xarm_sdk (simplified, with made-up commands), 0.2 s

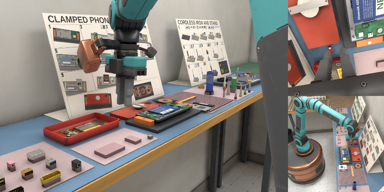R 569 -500 59, 2 8 -100, -98 21 0, 17. Camera 179 99 248, 47 -85 -24, -88 -48 -1
arm.set_servo_cartesian([568.9, -500.2, 59.0, 180.0, 4.4, -101.9])
arm.set_gripper_position(132)

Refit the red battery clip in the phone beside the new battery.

arm.set_servo_cartesian([588.9, -487.2, 37.2, 180.1, 6.0, -101.9])
